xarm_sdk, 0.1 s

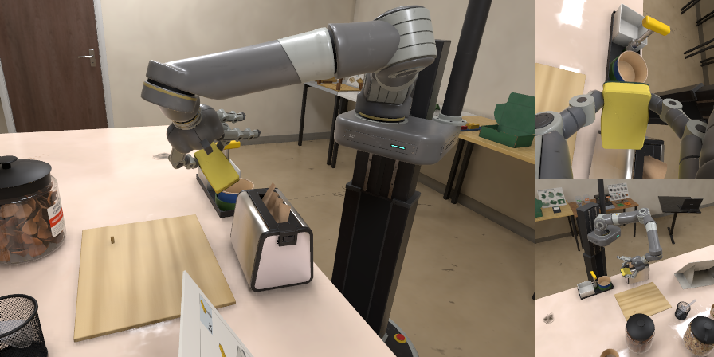R 499 -253 228, -64 -36 -67, -76 43 49, 51, tips 0 -38 176, 30 118 162, 0 36 179, -30 121 160. Base. Camera 1087 339 527, -75 -53 -40, -59 80 6
arm.set_servo_cartesian([498.6, -252.7, 227.6, 143.8, -33.3, -97.6])
arm.set_gripper_position(283)
arm.move_thumb(0.0, -37.8, 175.9)
arm.move_index(30.3, 118.4, 162.5)
arm.move_middle(0.0, 36.2, 178.6)
arm.move_ring(-30.3, 121.4, 160.0)
base.move(0.0, 0.0, 0.0)

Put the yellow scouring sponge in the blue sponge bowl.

arm.set_servo_cartesian([449.2, -271.4, 227.0, 147.5, -45.6, -108.7])
arm.set_gripper_position(199)
arm.move_thumb(0.0, -35.1, 175.5)
arm.move_index(30.3, 123.4, 157.7)
arm.move_middle(0.0, 32.1, 178.0)
arm.move_ring(-30.3, 123.1, 158.5)
